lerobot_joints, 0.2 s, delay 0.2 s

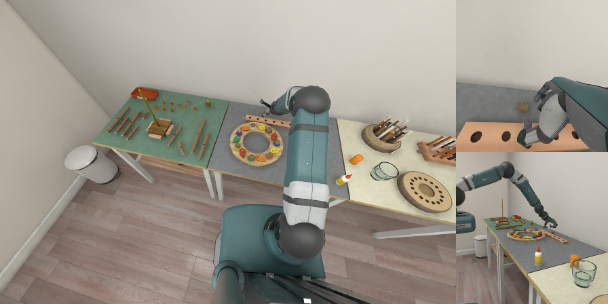R joints 3 56 83 -4 40, 773 -7 52, 25 37 -90, 83 -56 0, 28, tips 16 17 107, 16 77 108, 6 44 74. Torso joints 616. Base. Camera 9 178 773, 53 4 -85, 7 -100 0
{"j1.pos": 3.2, "j2.pos": 56.2, "j3.pos": 83.3, "j4.pos": -3.7, "j5.pos": 39.5, "grip.pos": 29, "thumb_x.pos": 15.8, "thumb_y.pos": 17.5, "thumb_z.pos": 106.5, "index_x.pos": 16.1, "index_y.pos": 76.7, "index_z.pos": 107.9, "middle_x.pos": 6.5, "middle_y.pos": 43.6, "middle_z.pos": 74.4, "t1.pos": 616.0, "forward.pos": 0.0, "left.pos": 0.0, "turn_left.pos": 0.0}

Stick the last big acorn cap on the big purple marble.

{"j1.pos": 2.4, "j2.pos": 63.3, "j3.pos": 73.1, "j4.pos": -1.6, "j5.pos": 41.4, "grip.pos": 29, "thumb_x.pos": 15.7, "thumb_y.pos": 17.7, "thumb_z.pos": 106.3, "index_x.pos": 16.1, "index_y.pos": 76.7, "index_z.pos": 108.0, "middle_x.pos": 6.5, "middle_y.pos": 43.7, "middle_z.pos": 73.9, "t1.pos": 616.1, "forward.pos": 0.0, "left.pos": 0.0, "turn_left.pos": 0.0}
